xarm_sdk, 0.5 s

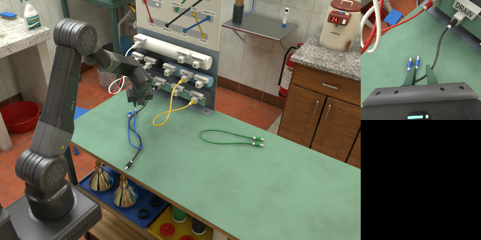R 636 110 82, 32 40 -86, 78 -62 0, 26. Base. Camera -306 -812 979, 65 47 -60, 60 -80 2
arm.set_servo_cartesian([635.8, 110.3, 82.3, -179.8, -31.0, 51.3])
arm.set_gripper_position(197)
base.move(0.0, 0.0, 0.0)

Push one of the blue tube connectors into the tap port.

arm.set_servo_cartesian([643.3, 114.5, 43.7, -179.8, -31.3, 32.5])
